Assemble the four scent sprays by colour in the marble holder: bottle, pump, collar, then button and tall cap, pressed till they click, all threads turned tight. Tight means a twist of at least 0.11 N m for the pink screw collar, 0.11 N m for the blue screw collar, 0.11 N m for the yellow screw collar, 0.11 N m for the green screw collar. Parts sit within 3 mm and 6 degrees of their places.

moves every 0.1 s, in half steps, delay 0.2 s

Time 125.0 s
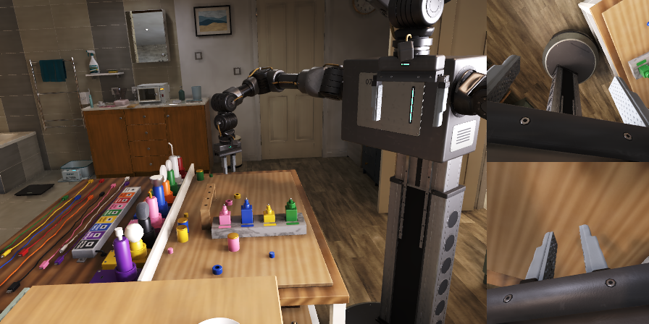C518 R478629606501600499421500439029e520537642 L581545427500600500428500570110e639464401

R432522605502464502500
R434524605500464502500
R434526605500466502500e464512461
R441528592502470502500e453520456
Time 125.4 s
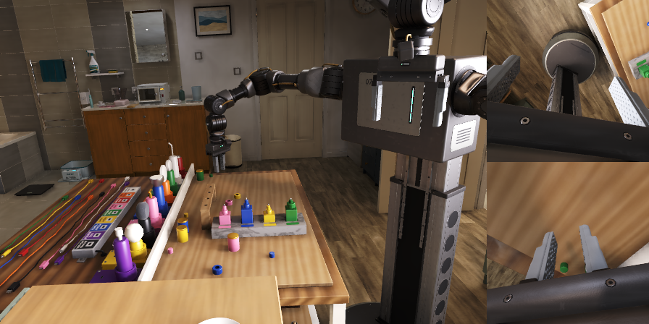C518 R467633626501600499436500423029e520538642 L581545427500600500428500570110e639464401

R453530571502476502500
R466524544502484502500
R482512520
hold
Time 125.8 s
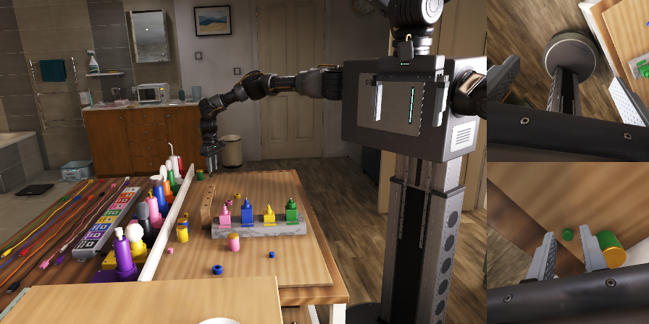C518 R457639643501600499451500413029e513541635 L581545428500600500428500570110e639465401

R498500498
hold
hold
hold
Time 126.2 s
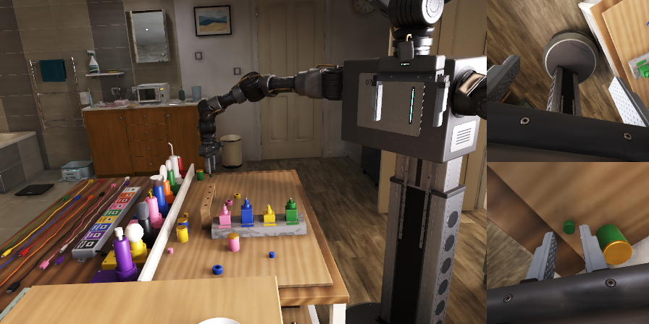C518 R456640645500600500453500412029e510543632 L581545427500600500428500570110e639465401

hold
R502514498
R502528498
R502534498
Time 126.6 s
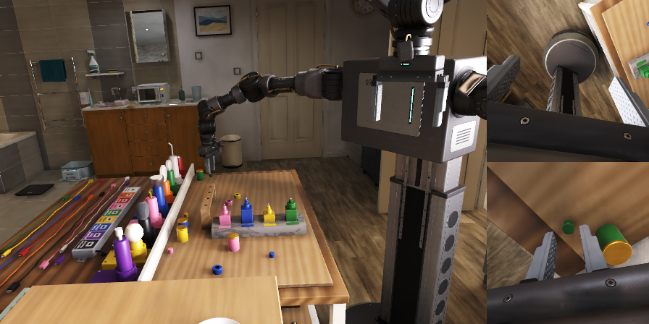C518 R455640645500600500453500412029e510543632 L581545427500600500428500570110e639465401

R500528498
R500518498
hold
hold
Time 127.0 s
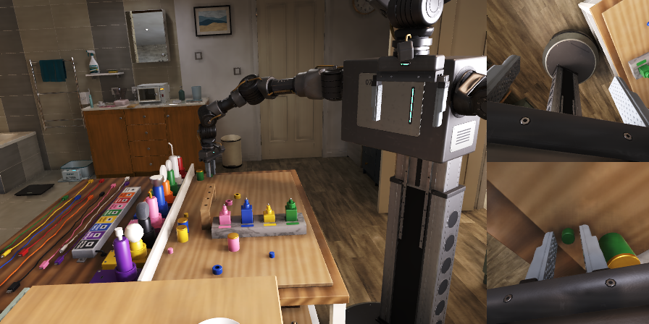C518 R456646644500600500453500412029e509545630 L581545427500600500428500570110e639465401

R500498500500500500471
hold
hold
hold
